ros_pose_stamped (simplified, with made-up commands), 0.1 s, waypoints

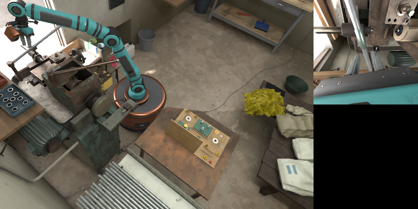R 657 -465 1192, 26 7 -96, -24 97 0, 34. Base. Camera 1039 720 2077, -52 -25 -82, -58 80 13
pose: {position: {x: 0.6573, y: -0.4654, z: 1.1920}, orientation: {x: -0.118, y: 0.984, z: 0.018, w: 0.132}}
gripper: {position: 0.0339}
base: {forward: 0.0000, left: 0.0000, turn_left: 0.000}

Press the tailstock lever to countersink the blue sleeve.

pose: {position: {x: 0.6710, y: -0.4654, z: 1.1731}, orientation: {x: -0.119, y: 0.984, z: 0.018, w: 0.133}}
